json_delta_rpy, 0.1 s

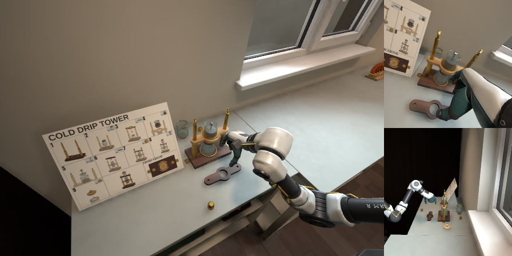R 509 -364 138, 25 5 -97, 49 -87 8, 51, tips 15 1 124, 15 92 126, 7 43 74, -10 40 66, -21 39 59. Base. Camera 535 63 662, 19 -70 -69, -96 -27 1

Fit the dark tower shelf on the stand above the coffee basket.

{"arm": {"position": {"x": -0.9, "y": 1.6, "z": -7.8}, "rotation": {"roll": -0.7, "pitch": 3.0, "yaw": 2.3}, "grip": 0.53}}
